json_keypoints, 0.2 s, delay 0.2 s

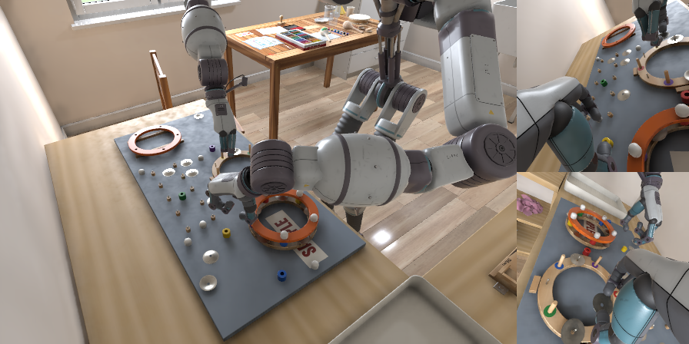R 606 -55 831, 0 2 -100, 42 91 1, 15, tips 24 33 133, 26 82 135, 8 54 84. L 749 203 845, 1 -3 -100, -43 90 -3, 25, tips 24 -27 133, 25 -90 135, 8 -54 93. Base. Camera 989 676 1428, -43 -63 -64, -82 57 -1
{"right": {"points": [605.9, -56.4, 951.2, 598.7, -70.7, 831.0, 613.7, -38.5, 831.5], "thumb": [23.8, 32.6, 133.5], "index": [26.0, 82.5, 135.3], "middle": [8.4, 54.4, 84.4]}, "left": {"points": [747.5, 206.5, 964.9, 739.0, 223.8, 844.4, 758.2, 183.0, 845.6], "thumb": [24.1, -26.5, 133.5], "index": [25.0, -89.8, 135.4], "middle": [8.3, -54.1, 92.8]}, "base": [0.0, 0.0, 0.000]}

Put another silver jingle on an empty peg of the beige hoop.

{"right": {"points": [654.3, 22.4, 945.9, 651.6, 15.2, 825.7, 660.3, 33.9, 826.2], "thumb": [24.0, 36.3, 132.3], "index": [26.6, 78.8, 134.1], "middle": [8.4, 54.4, 84.3]}, "left": {"points": [829.0, 268.5, 965.1, 820.8, 286.7, 844.7, 840.1, 245.9, 845.7], "thumb": [24.3, -27.0, 133.9], "index": [25.1, -89.9, 135.3], "middle": [8.4, -54.2, 92.3]}}
